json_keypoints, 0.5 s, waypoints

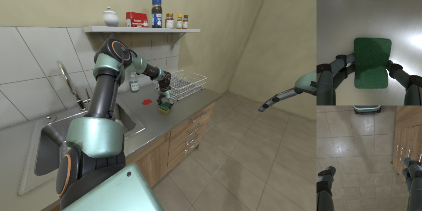R 612 4 246, 0 0 -100, 0 100 0, 126, tips 0 -75 146, 12 74 147, -12 74 147. L 549 539 29, 16 4 -99, 25 -97 0, 52, tips 0 38 146, 12 -31 147, -12 -31 147. Camera 110 72 472, 51 65 -57, 78 -62 0
{"right": {"points": [612.8, 4.7, 365.9, 612.4, -68.7, 246.1, 612.5, 77.4, 245.8], "thumb": [0.0, -74.9, 145.6], "index": [11.5, 73.6, 146.7], "middle": [-11.5, 73.6, 146.7]}, "left": {"points": [529.5, 534.0, 146.8, 558.3, 504.3, 28.6, 540.1, 573.8, 28.5], "thumb": [0.0, 37.6, 145.7], "index": [11.5, -31.2, 146.6], "middle": [-11.5, -31.4, 146.6]}}

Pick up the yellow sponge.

{"right": {"points": [612.8, 4.6, 365.9, 612.6, -68.6, 246.0, 612.7, 77.5, 245.8]}, "left": {"points": [528.7, 535.5, 153.2, 555.2, 514.5, 35.0, 541.6, 566.6, 34.9], "thumb": [0.0, 30.9, 144.5], "index": [11.5, -25.7, 145.6], "middle": [-11.5, -25.8, 145.6]}}
